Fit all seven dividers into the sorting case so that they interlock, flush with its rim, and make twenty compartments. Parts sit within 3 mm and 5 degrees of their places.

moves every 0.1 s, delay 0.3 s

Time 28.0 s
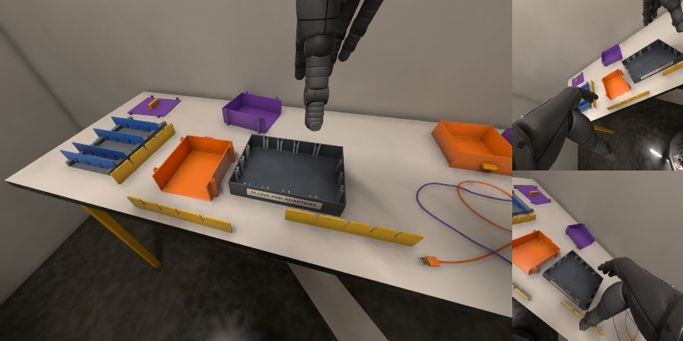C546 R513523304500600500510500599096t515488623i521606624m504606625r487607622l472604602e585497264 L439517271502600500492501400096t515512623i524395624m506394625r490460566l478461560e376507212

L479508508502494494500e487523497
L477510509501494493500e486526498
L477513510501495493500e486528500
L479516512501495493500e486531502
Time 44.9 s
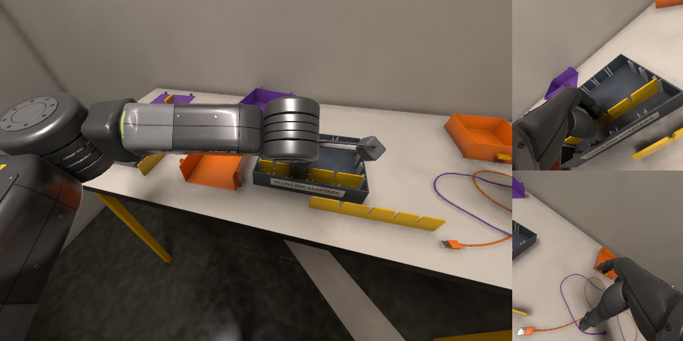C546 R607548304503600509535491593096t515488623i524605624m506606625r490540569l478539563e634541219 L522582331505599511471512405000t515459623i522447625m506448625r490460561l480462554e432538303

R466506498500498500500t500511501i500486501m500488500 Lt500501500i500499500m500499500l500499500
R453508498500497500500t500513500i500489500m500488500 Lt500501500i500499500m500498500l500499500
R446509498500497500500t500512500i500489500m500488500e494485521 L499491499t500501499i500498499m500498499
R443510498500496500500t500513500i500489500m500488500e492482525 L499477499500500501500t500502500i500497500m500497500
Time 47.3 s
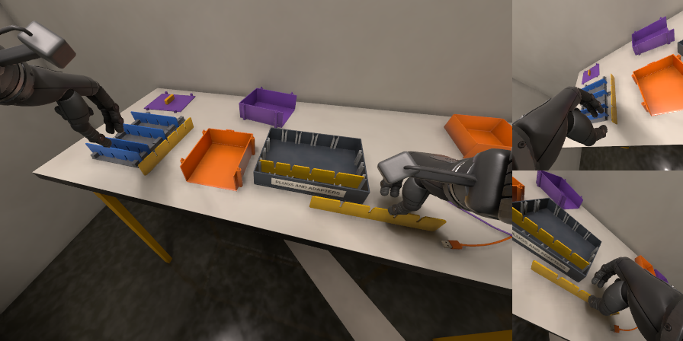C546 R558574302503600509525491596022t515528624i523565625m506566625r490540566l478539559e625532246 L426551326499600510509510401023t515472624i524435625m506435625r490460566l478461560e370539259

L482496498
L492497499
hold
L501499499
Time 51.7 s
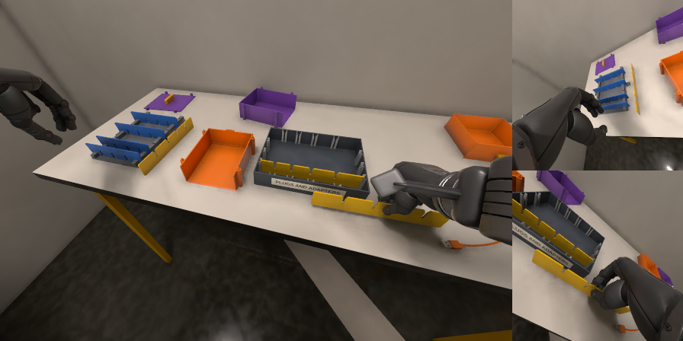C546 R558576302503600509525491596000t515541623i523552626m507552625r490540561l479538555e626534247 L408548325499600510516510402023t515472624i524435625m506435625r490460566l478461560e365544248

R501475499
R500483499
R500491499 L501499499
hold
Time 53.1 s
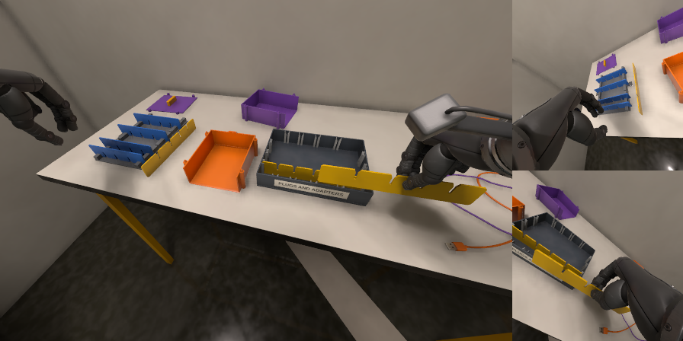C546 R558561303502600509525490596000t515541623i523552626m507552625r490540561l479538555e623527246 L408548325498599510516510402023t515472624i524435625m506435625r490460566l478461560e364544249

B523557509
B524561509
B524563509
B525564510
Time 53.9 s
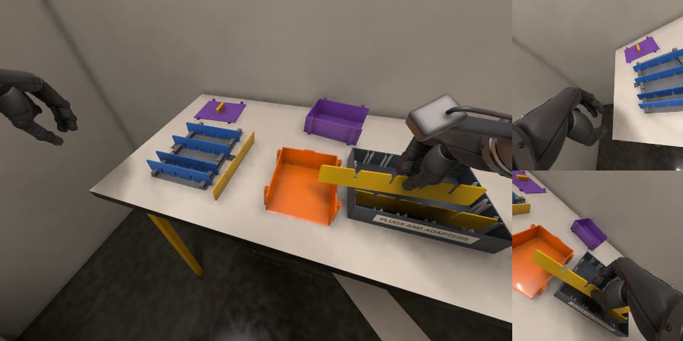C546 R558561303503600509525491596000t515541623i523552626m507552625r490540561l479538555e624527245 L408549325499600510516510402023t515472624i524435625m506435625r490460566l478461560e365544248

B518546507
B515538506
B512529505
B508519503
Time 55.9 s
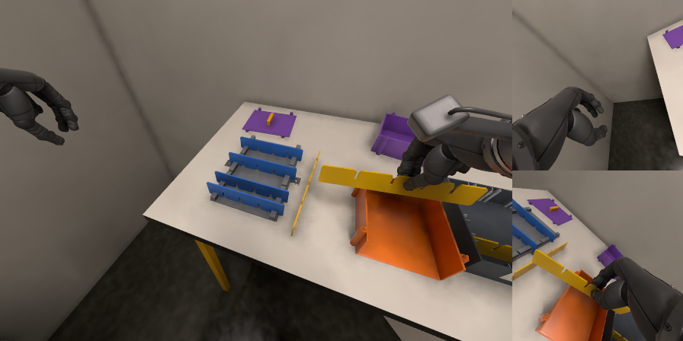C546 R559561303503600509525490596000t515541623i523552626m507552625r490540561l479538555e624527245 L409549325499600510516510402023t515472624i524435625m506435625r490460566l478461560e365544248

hold
hold
hold
hold
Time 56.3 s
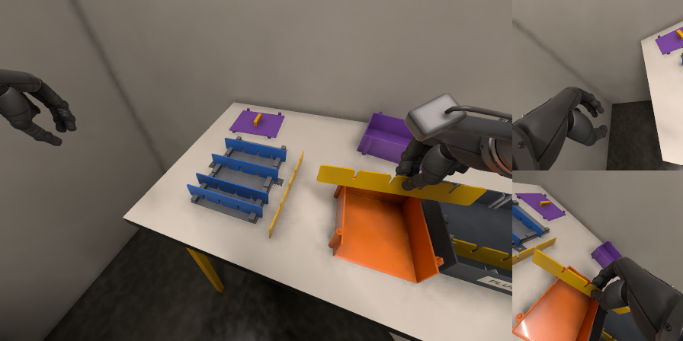C546 R558561302502600509525491596000t515541623i523552626m507552625r490540561l479538555e624527245 L408548324498600510516510402023t515472624i524435625m506435625r490460566l478461560e365544248

hold
hold
hold
hold
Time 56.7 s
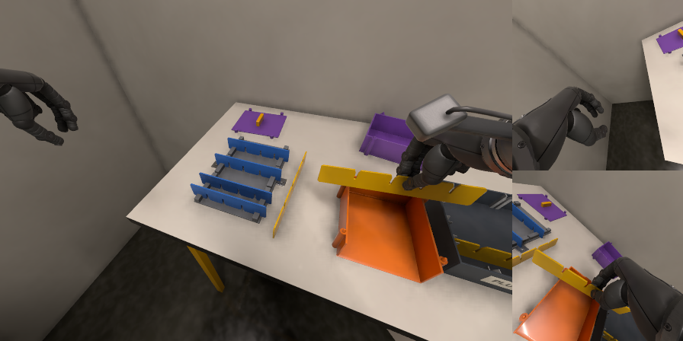C546 R558561303502600509525491596000t515541623i523552626m507552625r490540561l479538555e624527245 L408549325498600510516510402023t515472624i524435625m506435625r490460566l478461560e365544248

hold
B499499500
B494492500
B486480500
B478468500
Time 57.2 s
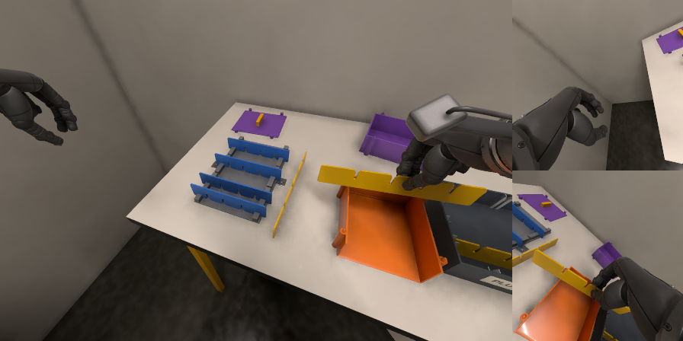C546 R558561303503600509525491596000t515541623i523552626m507552625r490540561l479538555e624527245 L408549325499600510516510402023t515472624i524435625m506435625r490460566l478461560e365544248

B474463500
B476466500
B484477501
hold
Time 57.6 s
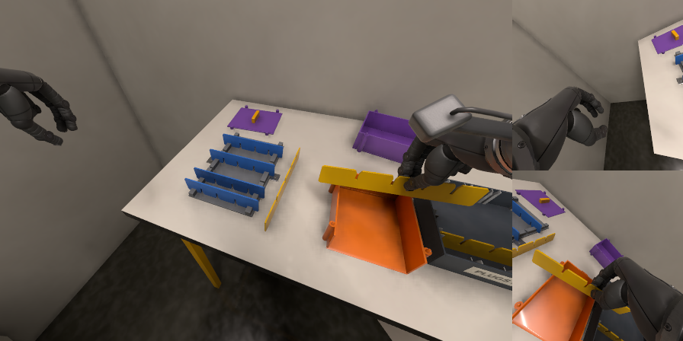C546 R559560302503600509525491596000t515541623i523552626m507552625r490540561l479538555e628527242 L409548324499600510516510402023t515472624i524435625m506435625r490460566l478461560e368544246

hold
hold
hold
hold
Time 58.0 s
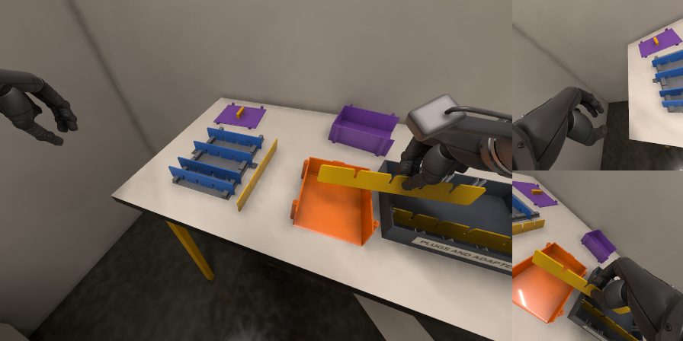C546 R558561303502600510525490596000t515541623i523552626m507552625r490540561l479538555e622527247 L408548325498599510516511402023t515472624i524435625m506435625r490460566l478461560e363544250

hold
hold
hold
hold
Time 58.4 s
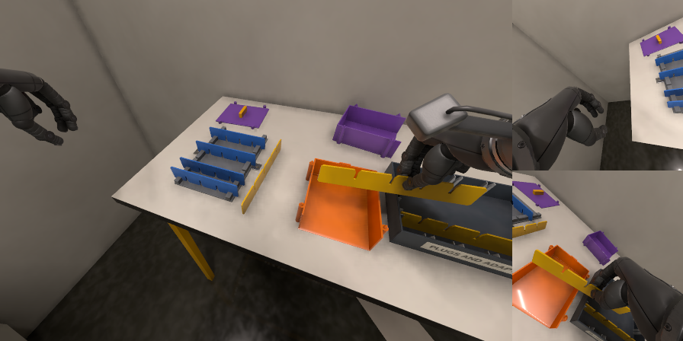C546 R558561302503600509525491596000t515541623i523552626m507552625r490540561l479538555e624527245 L408549325499600510516510402023t515472624i524435625m506435625r490460566l478461560e365544248

hold
hold
R501497498 L501497498
R500491498e500503504 L500491497e500496502
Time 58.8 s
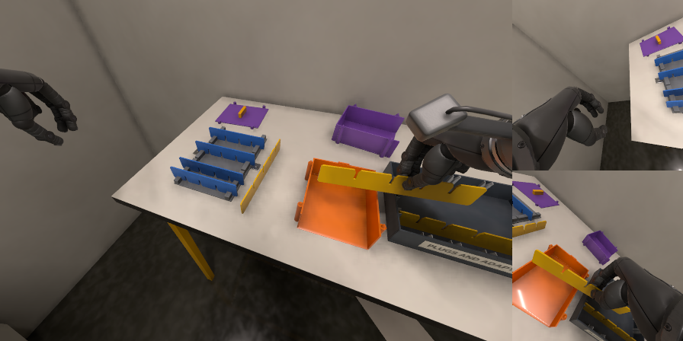C546 R558561303503600509525491596000t515541623i523552626m507552625r490540561l479538555e624527245 L408549325499600510516510402023t515472624i524435625m506435625r490460566l478461560e365544248

R500482497501500500500e499501506 L500482497501500500500e501491503
R500474497e498497507 L500473497e502485503
R501473497501500500500e497492503 L501472497501500500500e504482502
R501479499e498490502 L500477498e503483501
R501482500e497490500 L501481499e503484500
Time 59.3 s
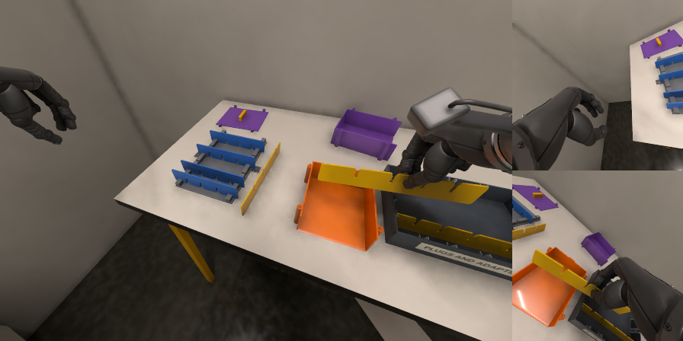C545 R558559305503599510525490596000t515541623i523552626m507552625r490540561l479538555e624532249 L409547327499599511516511402023t515472624i524435625m506435625r490460566l478461560e366546252

R500479500e497487499 L501479500e503481500
R500477499e497484498 L501477500e503478499
R501477499e497483497 L500478500e503479499
R501479500e497485498 L501479500e503480500
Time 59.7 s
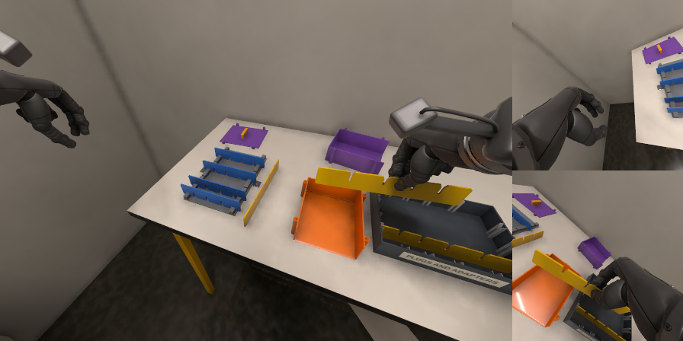C541 R559562312503599510525490596000t515541623i523552626m507552625r490540561l479538555e624539257 L409550334499599511516511402023t515472624i524435625m506435625r490460566l478461560e368550259

R501483501e497489499 L501482500e503484501
R501486501e497492500 L501485501499500500500e503486501
R501490500499500500500e497493499 L501490501e502487499
R500496500e498498500 L501496501e501493499
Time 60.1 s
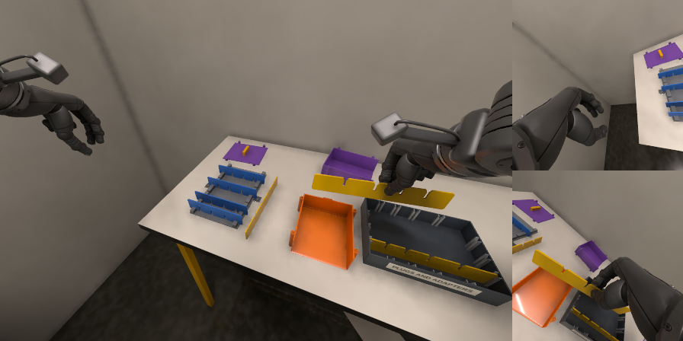C538 R560565319503599510525490596000t515541623i523552626m507552625r490540561l479538555e623543262 L410552341499599511516511402023t515472624i524435625m506435625r490460566l478461560e370553266

hold
hold
hold
hold
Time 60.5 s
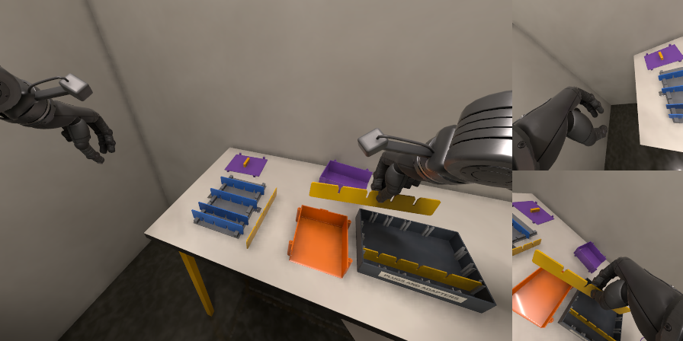C537 R561570323503600509525491596000t515541623i523552626m507552625r490540561l479538555e623549266 L411558345499600510516510402023t515472624i524435625m506435625r490460566l478461560e370557270

R503499498501507500500
R506501498501515500500e495493506
R508504498500524500500e492482508
R510506499500531500500e489472509
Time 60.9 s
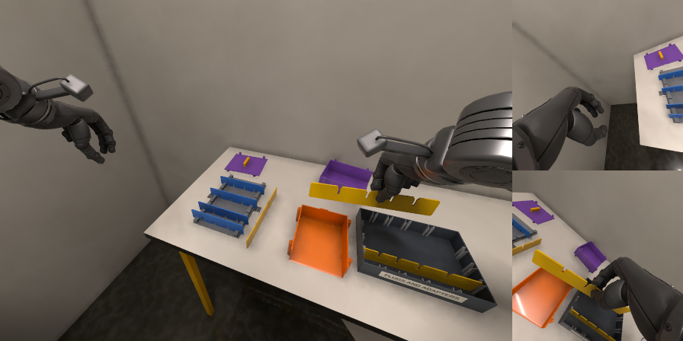C537 R561569322503600509528490596000t515541623i523552626m507552625r490540561l479538555e623549266 L411557345499600510515510402023t515472624i524435625m506435625r490460566l478461560e370556269

R511507499500534500500e485467509 Le500500500
R512506499501535499500e484467509
R512506498501535499500e482468509
R512506498501534499500e479467508
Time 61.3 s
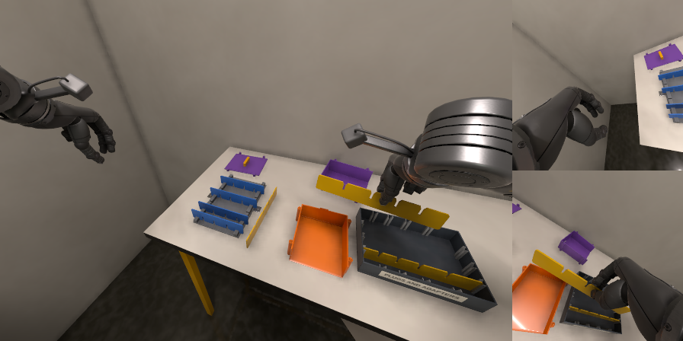C537 R564572322506600508561490578000t515541623i523552626m507552625r490540561l479538555e619539269 L411557345499599510515510402023t515472624i524435625m506435625r490460566l478461560e370556269

R512506499500535500500e477466507
R513506499500535500500e477469506
R512506499500535499500e477474507
R512506499501534499500e478481508
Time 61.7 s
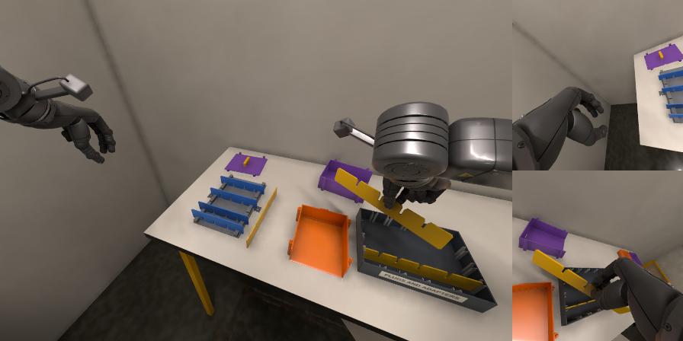C537 R569574322510599505587489547000t515541623i523552626m507552625r490540561l479538555e613530272 L411557345499599510515510402023t515472624i524435625m506435625r490460566l478461560e371556269

R512506499501534499500e479484508
R513506499500534500500e482488507
R513506499500534500500e483492508
R513506499500534499500e485495508
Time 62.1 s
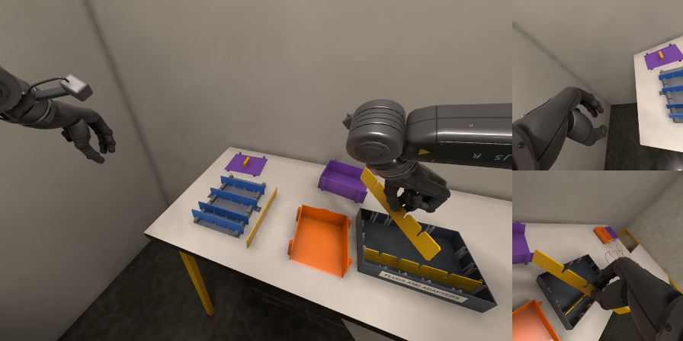C537 R574578322512599500599488495000t515541623i523552626m507552625r490540561l479538555e602518275 L411557345499600510516510402023t515472624i524435625m506435625r490460566l478461560e371556269

R512507499500534499500e487497508
R512507499500534500500e489499508
R513507499500534500500e491502508
R514507499499534500500e493504507
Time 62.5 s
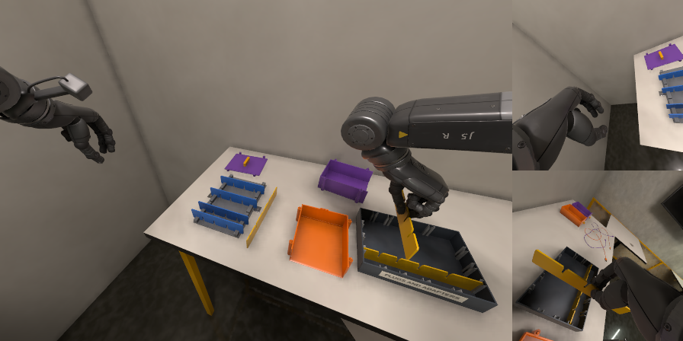C537 R578580322512599495589487456000t515541623i523552626m507552625r490540561l479538555e598516277 L411557345499599510516510402023t515472624i524435625m506435625r490460566l478461560e371556269

R513507499499534500500e495505506
R513506499500534500500e497506507
R513506498500534499500e500507505
R513507498500534499500e503509504
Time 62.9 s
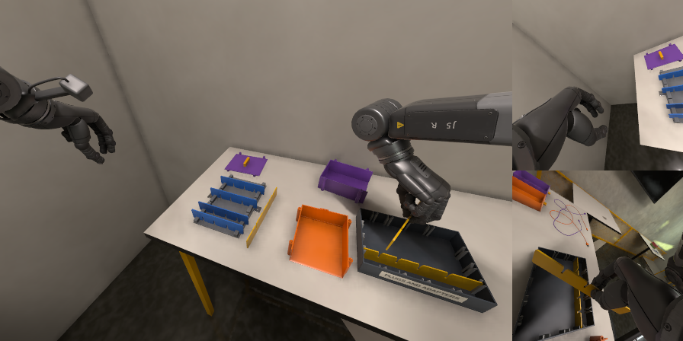C537 R583583321508599489559486420000t515541623i523552626m507552625r490540561l479538555e594516280 L411557345499599510516510402023t515472624i524435625m506435625r490460566l478461560e371556269

R513507498499534500500e506511503
R514507499500533500500
R514510499500533500500e519518497
R513514498500532500500e527525493
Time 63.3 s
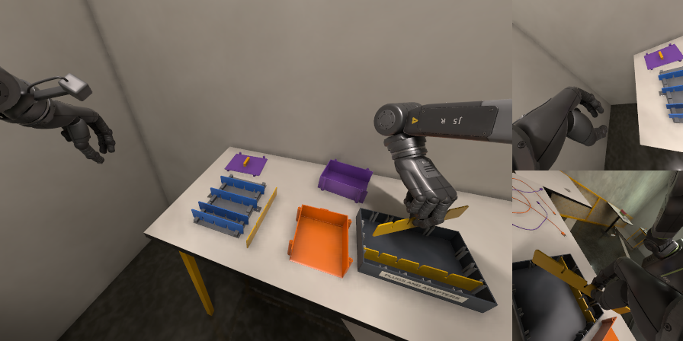C537 R588587321502599486510485402000t515541623i523552626m507552625r490540561l479538555e594520282 L411557345499599510515510402023t515472624i524435625m506435625r490460566l478461560e371556269

R510525498500524501500e526530495
R507535498500515501500e521533499
R503534499e513528502
R500525499500502500500e506520502
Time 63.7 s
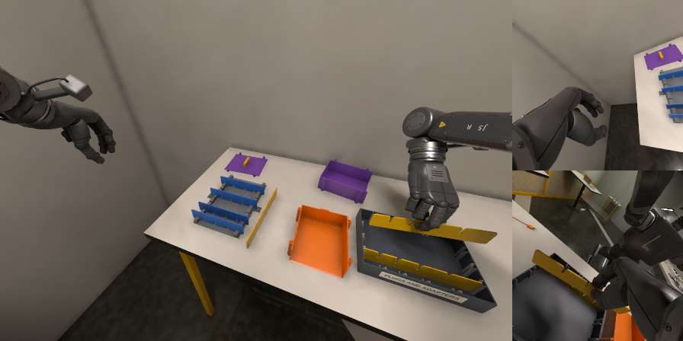C537 R592593321496599485469485406000t515541623i523552626m507552625r490540561l479538555e603529280 L411557345499599510515510402023t515472624i524435625m506435625r490460566l478461560e370556269

R499512499
hold
hold
R501499499
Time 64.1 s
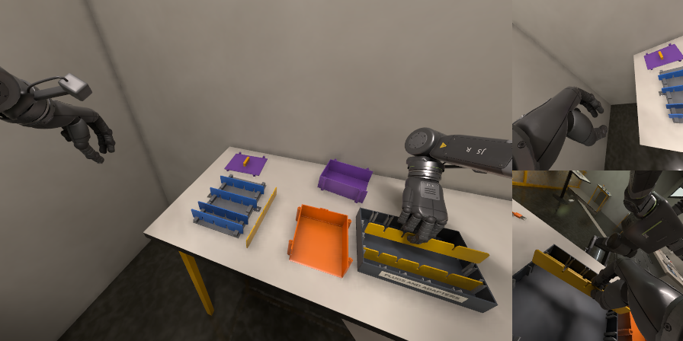C537 R593603321495599485464484408000t515541623i523552626m507552625r490540561l479538555e606536281 L411557345499600510515510402023t515472624i524435625m506435625r490460566l478461560e370556269

hold
hold
hold
hold
hold
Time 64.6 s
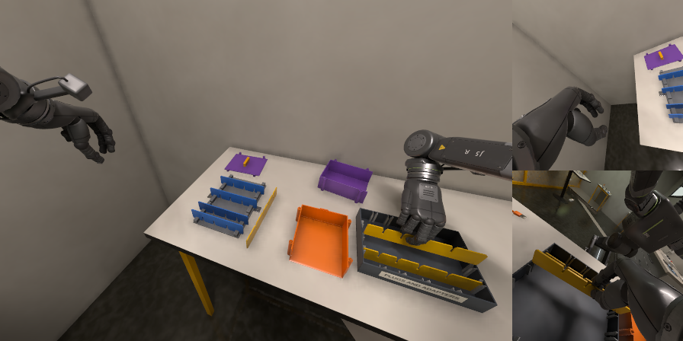C537 R593604321495599486464485408000t515541623i523552626m507552625r490540561l479538555e607537281 L411557345499599510515510402023t515472624i524435625m506435625r490460566l478461560e370556269

R500500499
R501502499
R501504499
R501504499
R500506499
R500507499e501507501
Re502506499
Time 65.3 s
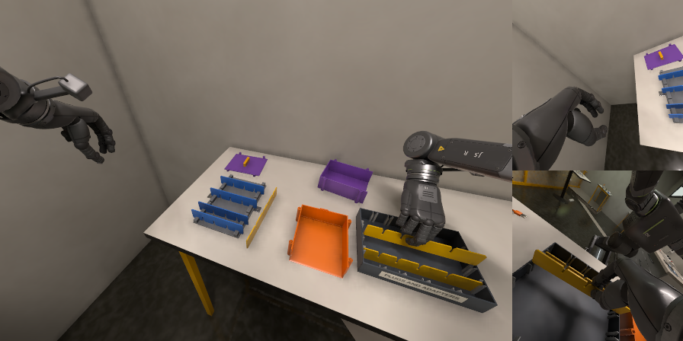C537 R593605321495599486464485408000t515541623i523552626m507552625r490540561l479538555e607538281 L411557345499599510515510402023t515472624i524435625m506435625r490460566l478461560e370556269

hold
hold
hold
hold
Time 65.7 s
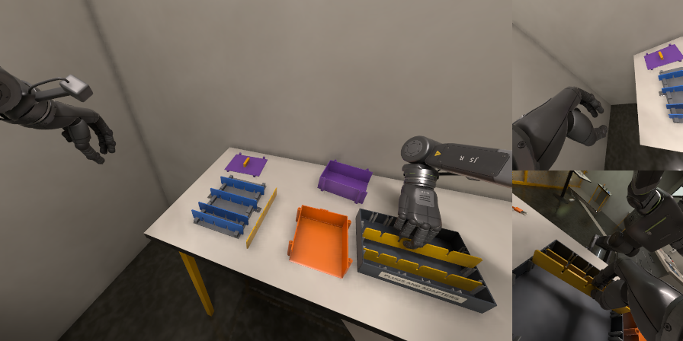C537 R593608321495599486464485408000t515541623i523552626m507552625r490540561l479538555e607540281 L411557345499599510515510402023t515472624i524435625m506435625r490460566l478461560e370556269

R500505499
R500511499
R501515499
R501515499
R500512499
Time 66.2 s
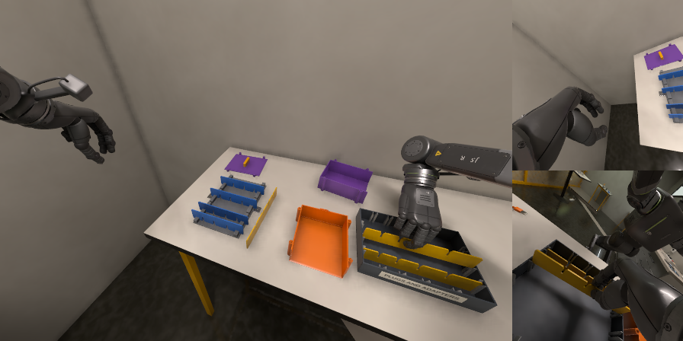C537 R593609321495599486464485408000t515541623i523552626m507552625r490540561l479538555e607541282 L411557345499599510515510402023t515472624i524435625m506435625r490460566l478461560e370556269

R500509499
hold
hold
hold
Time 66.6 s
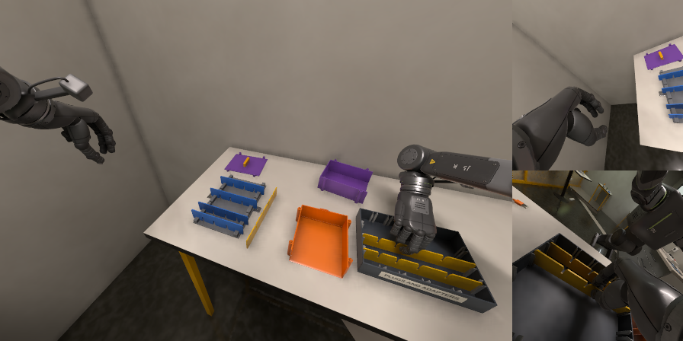C537 R593614321495599485464485408000t515541623i523552626m507552625r490540561l479538555e607543282 L411557345499599510515510402023t515472624i524435625m506435625r490460566l478461560e370556269

Rt504527486i497484492m498486492
Rt501510497i499494498m499495498
Rt500499500i501501500m499500500
Rt500499500m499501500
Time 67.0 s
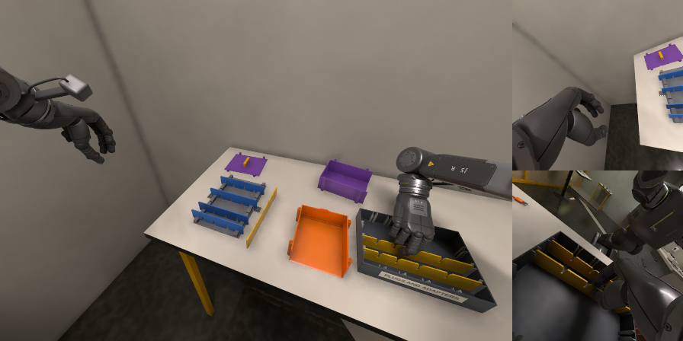C537 R593615321495599486464485408000t515541623i521552625m507552625r490540561l479538555e607544283 L411557345499599510515510402023t515472624i524435625m506435625r490460566l478461560e370556269

Rt500499500i501502500m500502500
Rt500498500i501502500m500502500
Rt500495500i501508500m500506500r500500501l500500501
Rt500489500i501511500m500511500r500500502l500500502
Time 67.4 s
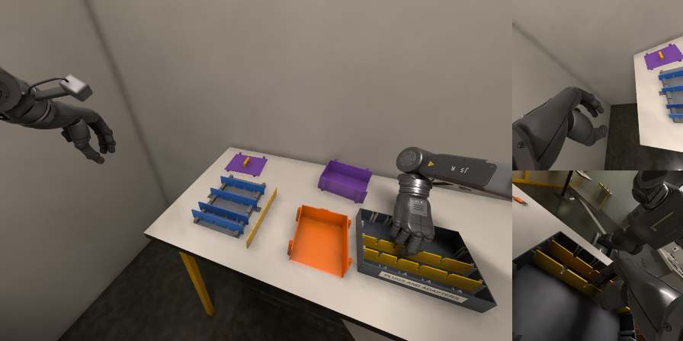C537 R593615321495599486464485408002t515538624i522554626m507555625r490540561l479538555e607544282 L411557345499599510515510402023t515472624i524435625m506435625r490460566l478461560e370556269

Rt500492500r500501503
Rm500506500r500501503l500500502
Rr500500502
Rr500500502l500500502
hold
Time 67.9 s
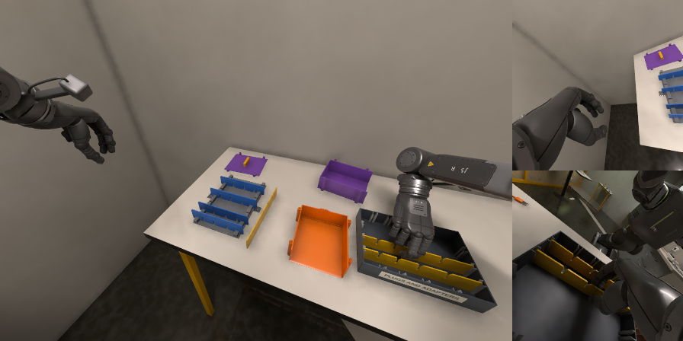C537 R593616321495599486464485408019t515530624i523564626m507564625r490540563l479538556e607544282 L411557345499599510515510402023t515472624i524435625m506435625r490460566l478461560e370556269

R500498499
R500496499r500500501l500501501
R500489499501500500500
R500480499
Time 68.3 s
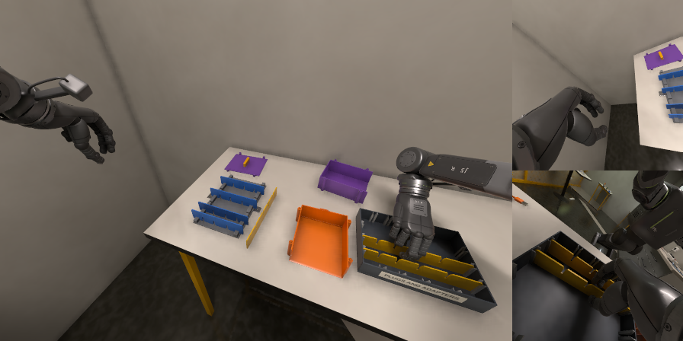C537 R593615321495599486464485408022t515528624i524566626m506566625r490540565l479538559e607544282 L411557345499599510515510402023t515472624i524435625m506435625r490460566l478461560e370556269

R500468499502500499500
R500461498503500499500
R501460498503500499500
R500466498502500499500
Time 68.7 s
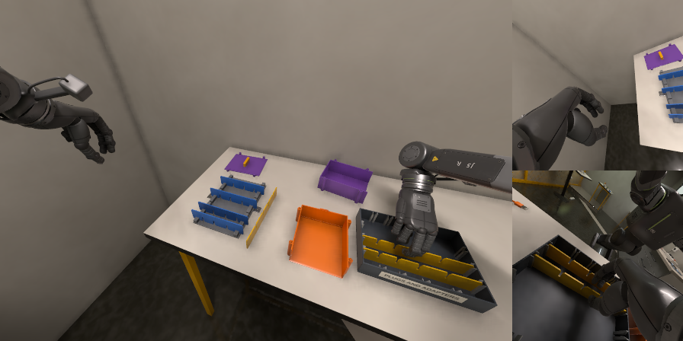C537 R593610321495599486464486408022t515528624i524566626m506566625r490540566l478539559e607542281 L411557345499599510515510402023t515472624i524435625m506435625r490460566l478461560e370556269

R500475499
R500483499501500500500
R501491499
hold
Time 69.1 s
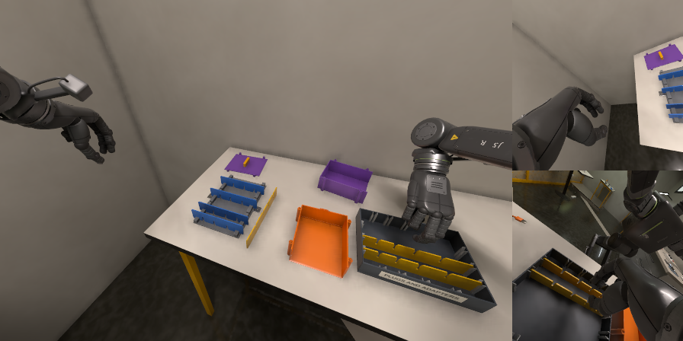C537 R593596321497599490464490407022t515528624i524566626m506566625r490540566l479539559e609535278 L411557345499599510515510402023t515472624i524435625m506435625r490460566l478461560e370556269

hold
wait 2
B501503499
B505513497
B511528495
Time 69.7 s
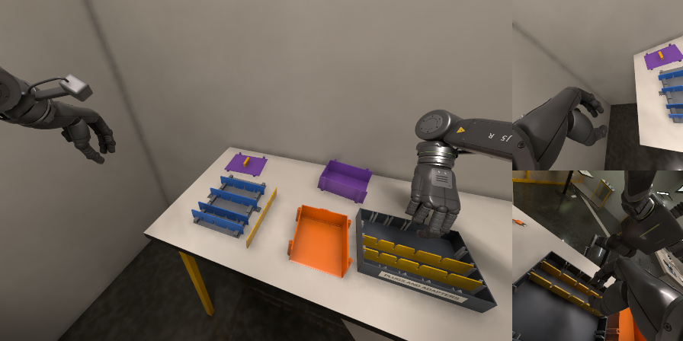C537 R593593321497600491464490407022t515528624i524566626m506566625r490540566l479539559e609533277 L411557345499599510515510402023t515472624i524435625m506435625r490460566l478461560e370556269

B517541493
B521550491
B523555489
B522555489
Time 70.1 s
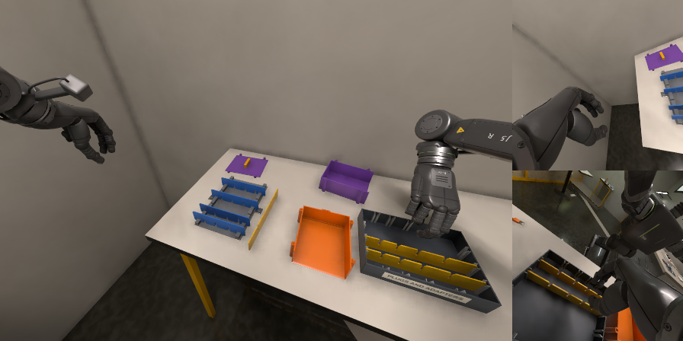C537 R592593322496600491464490407022t515528624i524566626m506566625r490540566l479539559e605533279 L410556345498599510515511402023t515472624i524435625m506435625r490460566l478461560e366556272

B520549490
B516539493
B512528495
B506514497
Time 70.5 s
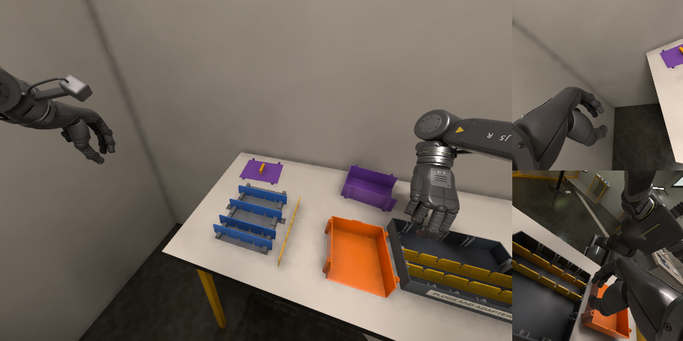C537 R593593321497600491464490407022t515528624i524566626m506566625r490540566l479539559e610533276 L411557345499600510516510402023t515472624i524435625m506435625r490460566l478461560e371556269

hold
hold
hold
hold
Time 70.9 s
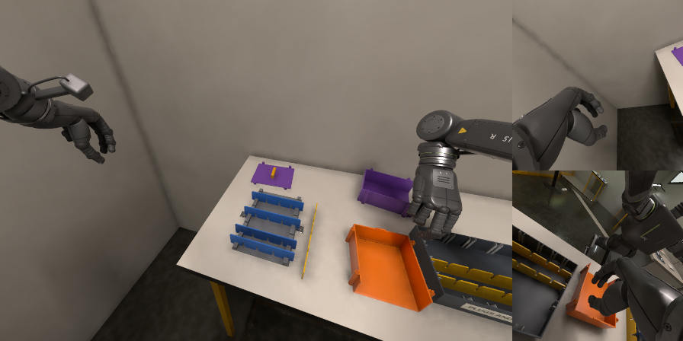C537 R594593320497600491464490407022t515528624i524566626m506566625r490540566l479539559e611533275 L412557344499600510516510402023t515472624i524435625m506435625r490460566l478461560e372556269

hold
L498500500
hold
hold
